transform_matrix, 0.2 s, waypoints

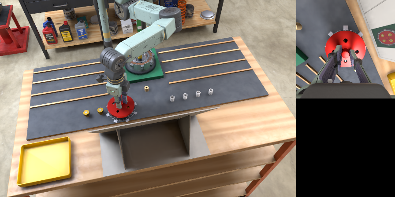R 775 -123 67, 0 0 -100, 86 -51 1, 21. Base. Camera 1438 -110 926, -60 10 -79, 20 98 -3
matrix: 0.505 0.863 0.003 0.775 0.863 -0.505 -0.005 -0.123 -0.003 0.005 -1.000 0.067; gripper: 0.021
base: 0.000 0.000 0.000

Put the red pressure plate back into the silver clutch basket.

matrix: 0.505 0.863 0.003 0.774 0.863 -0.505 -0.005 -0.123 -0.003 0.005 -1.000 0.084; gripper: 0.013
